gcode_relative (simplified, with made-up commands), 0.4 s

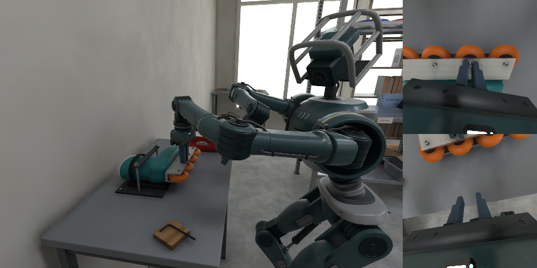R 380 98 108, 50 -1 -86, 0 -100 1, 26. L 535 99 97, 1 -1 -100, 24 97 -1, 9. Base. Camera 330 831 438, 18 -94 -30, -98 -18 -1

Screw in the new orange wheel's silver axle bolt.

T2 G91 G1 X0.2 Y-0.8 Z0.1 A-0.2 B0.5 C47.6 S23.9
